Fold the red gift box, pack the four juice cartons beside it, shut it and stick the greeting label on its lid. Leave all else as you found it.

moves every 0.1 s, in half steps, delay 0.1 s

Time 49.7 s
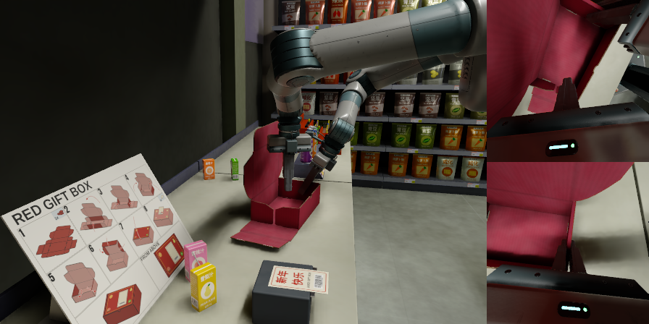C515 R552617565457588521543500590008e617523619 L536599526501600501599499516000e529499446

L525498575518428474500
L520500576522430471500e510540503
L515500578524430470500
L515498580524430470500
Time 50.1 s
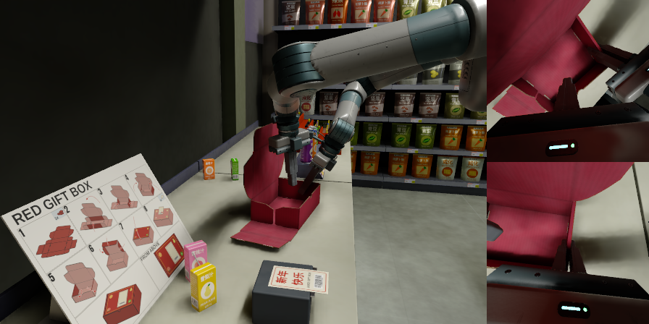C515 R552617565457588521543500590008e617523619 L541599538512598513583482553000e530505449

L512498581526430470500
L514500588525434472500
L517510608522446477500e522550538
L520518624515462484500e527542573
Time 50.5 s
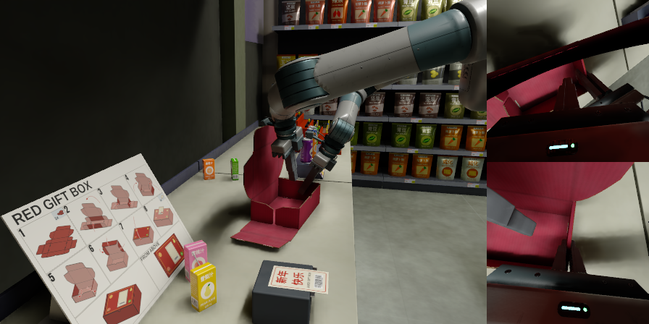C515 R552617565457588521543500590008e617523619 L543599552519592533552462577000e532513448

L518532598509478490500
L510542555
R501530503 L502546520
R502536501 L499546502
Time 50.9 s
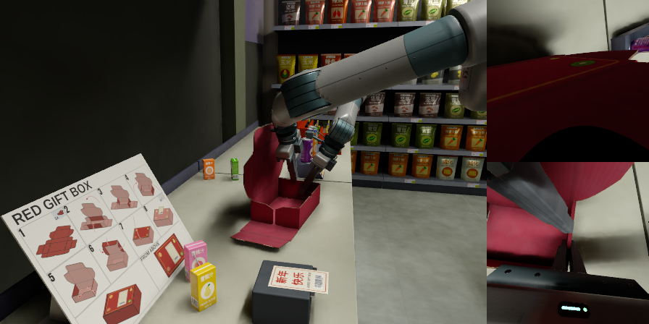C515 R552617565457588521543500590008e617523619 L546604567520589540539455581000e536519458

R502542501 L499544497
R503546503 L499556497
L499558497
hold
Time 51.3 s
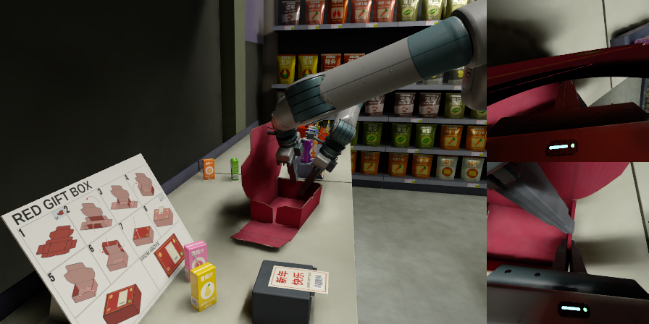C515 R552617565455587522543500590009e617524619 L546605567521588543538453579000e538522458

hold
R502532501
hold
hold
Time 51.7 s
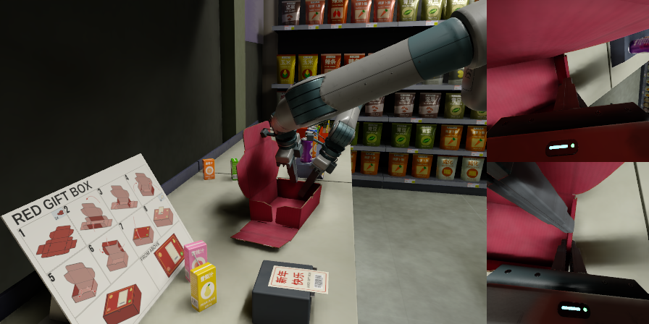C515 R552619565456587521543500590009e618524619 L546606567521588543538452579000e538523458

hold
L499512497
L495480488488500505500e487466502
L479472441476500511500e473440487
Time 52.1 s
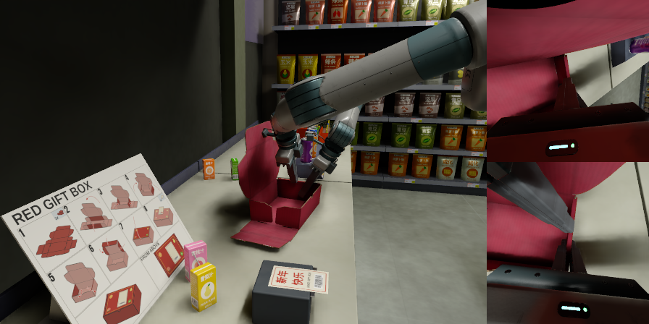C515 R552619565456587521543500590009e618525619 L546606567521588543538453579000e538523458

L460472387461500519500e465420470
L444478342451500524500e464416460
L440486324446500525500e471424459
L434490320451500522500e474434448
